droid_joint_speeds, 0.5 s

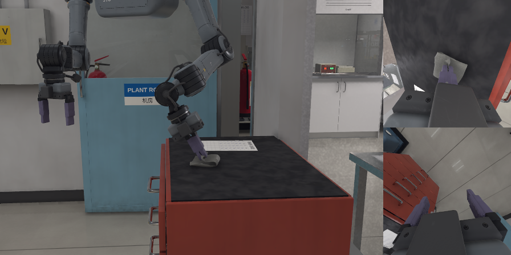R joints 14 -7 -29 83 6 -98 24, 463 -18 1039, 0 0 -100, 0 -100 0, 94. L joints 7 28 -7 75 -60 -89 79, 386 461 956, -15 47 -87, 27 -83 -50, 2. Torso joints 703. Camera 1430 902 1271, -89 -41 -20, -41 91 -1

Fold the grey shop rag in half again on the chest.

[0.00, 0.00, 0.00, 0.00, 0.00, 0.00, 0.00, 0.00, -0.11, -0.25, 0.48, 0.31, -0.20, -0.46, -0.19, 1.00, 0.000]
